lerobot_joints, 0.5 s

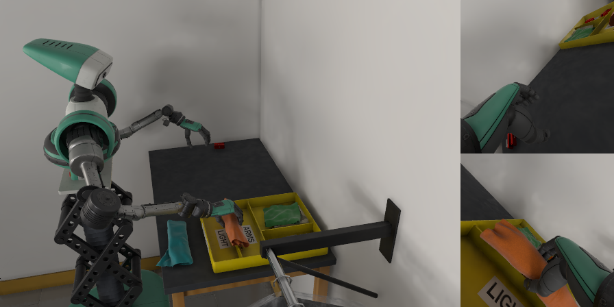R joints 19 73 -48 109 -11 -21 78, 512 -306 72, 46 2 -89, 86 24 45, 33, tips 19 12 124, 21 64 125, 4 57 127, -13 55 123, -28 56 109. L joints -3 26 11 120 45 -68 -17, 462 271 122, 22 -9 -97, -90 37 -23, 66, tips 15 -6 124, 21 -88 125, 4 -88 125, -12 -88 122, -27 -90 109. Torso joints 345. Base. Camera 246 -1619 1069, 17 87 -47, 98 -20 -3
{"right_j1.pos": 19.3, "right_j2.pos": 73.0, "right_j3.pos": -48.1, "right_j4.pos": 108.7, "right_j5.pos": -11.4, "right_j6.pos": -21.3, "right_j7.pos": 77.9, "right_grip.pos": 35, "right_thumb_x.pos": 18.8, "right_thumb_y.pos": 12.0, "right_thumb_z.pos": 124.4, "right_index_x.pos": 20.8, "right_index_y.pos": 64.2, "right_index_z.pos": 125.1, "right_middle_x.pos": 4.1, "right_middle_y.pos": 56.6, "right_middle_z.pos": 127.3, "right_ring_x.pos": -13.4, "right_ring_y.pos": 55.4, "right_ring_z.pos": 123.3, "right_little_x.pos": -28.4, "right_little_y.pos": 55.9, "right_little_z.pos": 109.3, "left_j1.pos": -3.3, "left_j2.pos": 26.0, "left_j3.pos": 10.6, "left_j4.pos": 120.1, "left_j5.pos": 44.6, "left_j6.pos": -67.5, "left_j7.pos": -17.3, "left_grip.pos": 69, "left_thumb_x.pos": 14.9, "left_thumb_y.pos": -6.2, "left_thumb_z.pos": 124.4, "left_index_x.pos": 21.2, "left_index_y.pos": -87.5, "left_index_z.pos": 125.2, "left_middle_x.pos": 3.8, "left_middle_y.pos": -87.7, "left_middle_z.pos": 125.0, "left_ring_x.pos": -12.5, "left_ring_y.pos": -87.9, "left_ring_z.pos": 121.7, "left_little_x.pos": -27.4, "left_little_y.pos": -89.9, "left_little_z.pos": 109.0, "t1.pos": 345.2, "forward.pos": 0.0, "left.pos": 0.0, "turn_left.pos": 0.0}

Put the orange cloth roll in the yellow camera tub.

{"right_j1.pos": 24.8, "right_j2.pos": 77.3, "right_j3.pos": -55.8, "right_j4.pos": 111.9, "right_j5.pos": 6.1, "right_j6.pos": -23.3, "right_j7.pos": 66.8, "right_grip.pos": 20, "right_thumb_x.pos": 16.3, "right_thumb_y.pos": 36.0, "right_thumb_z.pos": 121.3, "right_index_x.pos": 20.6, "right_index_y.pos": 55.4, "right_index_z.pos": 122.7, "right_middle_x.pos": 4.7, "right_middle_y.pos": 46.5, "right_middle_z.pos": 122.6, "right_ring_x.pos": -12.5, "right_ring_y.pos": 50.0, "right_ring_z.pos": 121.3, "right_little_x.pos": -27.0, "right_little_y.pos": 54.9, "right_little_z.pos": 109.4, "left_j1.pos": -3.3, "left_j2.pos": 26.0, "left_j3.pos": 10.6, "left_j4.pos": 120.1, "left_j5.pos": 44.7, "left_j6.pos": -67.5, "left_j7.pos": -17.3, "left_grip.pos": 69, "left_thumb_x.pos": 14.9, "left_thumb_y.pos": -5.9, "left_thumb_z.pos": 124.4, "left_index_x.pos": 21.3, "left_index_y.pos": -87.4, "left_index_z.pos": 125.1, "left_middle_x.pos": 3.8, "left_middle_y.pos": -87.7, "left_middle_z.pos": 124.9, "left_ring_x.pos": -12.5, "left_ring_y.pos": -88.0, "left_ring_z.pos": 121.7, "left_little_x.pos": -27.4, "left_little_y.pos": -89.9, "left_little_z.pos": 109.0, "t1.pos": 345.2, "forward.pos": -0.1, "left.pos": 0.2, "turn_left.pos": 0.0}
